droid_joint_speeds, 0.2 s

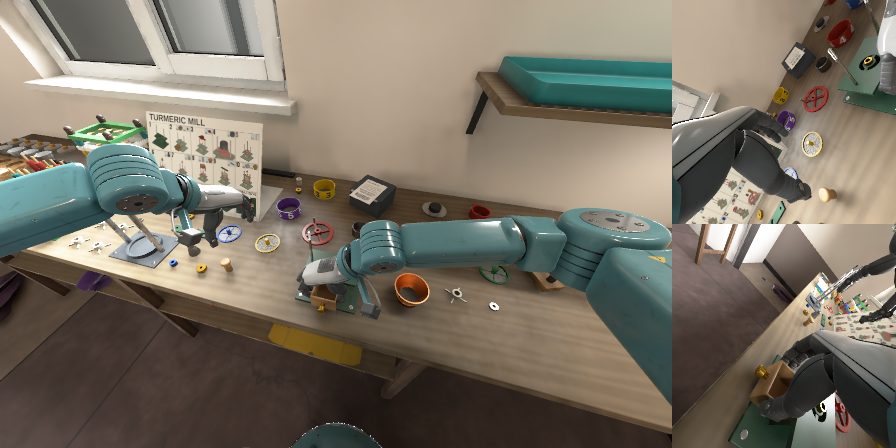R joints 85 26 -97 111 60 -48 17, 414 28 47, 5 -2 -100, 26 97 -1, 58, tips 16 8 125, 21 81 125, 4 81 126. L joints 88 61 -77 123 58 -70 32, 509 230 167, 10 18 -98, -87 50 0, 77, tips 15 -1 125, 24 -92 126, 7 -92 125. Torso joints 264. Base. Head 0 45. Camera 167 0 521, 71 0 -71, 0 -100 0

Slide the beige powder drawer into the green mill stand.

[0.00, 0.00, 0.00, 0.00, 0.00, 0.00, 0.00, 0.35, 0.001, -0.008, 0.000, 0.000, 0.013, 0.000, 0.000, 0.011, 0.001, 0.00, 0.00, 0.00, 0.00, 0.00, 0.00, 0.00, 0.20, 0.000, 0.000, 0.000, 0.000, 0.000, 0.000, 0.000, 0.000, 0.000, 0.000, 0.000, 0.000, 0.00, 0.00, 0.00]
